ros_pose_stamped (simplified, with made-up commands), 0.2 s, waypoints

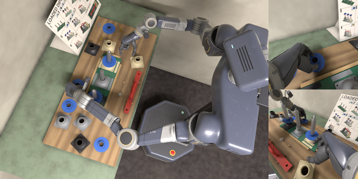R 498 -181 120, -16 47 -87, 95 32 0, 35, tips 15 12 125, 15 81 125, 6 43 73, -10 40 64, -21 39 57. L 714 82 54, 0 -50 -87, -100 -1 0, 18, tips 15 -24 124, 15 -69 125, 6 -44 74, -10 -40 66, -21 -40 59. Base. Camera 378 457 1343, 1 -34 -94, -95 -30 10
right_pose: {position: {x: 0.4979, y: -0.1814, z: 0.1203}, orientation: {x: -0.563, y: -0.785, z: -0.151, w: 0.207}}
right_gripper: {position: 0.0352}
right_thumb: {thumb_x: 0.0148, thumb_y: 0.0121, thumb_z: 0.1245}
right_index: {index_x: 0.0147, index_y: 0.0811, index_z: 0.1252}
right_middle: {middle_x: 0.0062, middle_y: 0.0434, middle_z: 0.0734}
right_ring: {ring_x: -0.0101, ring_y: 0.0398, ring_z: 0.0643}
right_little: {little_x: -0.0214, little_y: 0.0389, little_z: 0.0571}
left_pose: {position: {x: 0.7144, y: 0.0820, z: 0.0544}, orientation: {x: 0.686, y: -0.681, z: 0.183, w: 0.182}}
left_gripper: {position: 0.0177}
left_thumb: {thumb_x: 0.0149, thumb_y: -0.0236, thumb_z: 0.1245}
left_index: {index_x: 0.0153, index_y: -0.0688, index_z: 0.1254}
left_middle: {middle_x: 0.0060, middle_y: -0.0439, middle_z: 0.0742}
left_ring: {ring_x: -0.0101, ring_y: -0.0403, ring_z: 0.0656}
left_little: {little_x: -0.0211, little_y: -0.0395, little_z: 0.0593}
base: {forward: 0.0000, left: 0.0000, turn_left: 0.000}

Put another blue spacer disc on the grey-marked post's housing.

right_pose: {position: {x: 0.4531, y: -0.1941, z: 0.1067}, orientation: {x: -0.508, y: -0.822, z: -0.134, w: 0.222}}
right_gripper: {position: 0.0354}
right_thumb: {thumb_x: 0.0147, thumb_y: 0.0119, thumb_z: 0.1245}
right_index: {index_x: 0.0148, index_y: 0.0816, index_z: 0.1252}
right_middle: {middle_x: 0.0061, middle_y: 0.0434, middle_z: 0.0735}
right_ring: {ring_x: -0.0101, ring_y: 0.0399, ring_z: 0.0650}
right_little: {little_x: -0.0210, little_y: 0.0389, little_z: 0.0591}
left_pose: {position: {x: 0.7144, y: 0.0824, z: 0.0983}, orientation: {x: 0.690, y: -0.677, z: 0.184, w: 0.181}}
left_gripper: {position: 0.0012}
left_thumb: {thumb_x: 0.0169, thumb_y: -0.0398, thumb_z: 0.1205}
left_index: {index_x: 0.0172, index_y: -0.0533, index_z: 0.1215}
left_middle: {middle_x: 0.0060, middle_y: -0.0439, middle_z: 0.0717}
left_ring: {ring_x: -0.0101, ring_y: -0.0403, ring_z: 0.0631}
left_little: {little_x: -0.0211, little_y: -0.0395, little_z: 0.0563}
base: {forward: 0.0000, left: 0.0001, turn_left: 0.000}
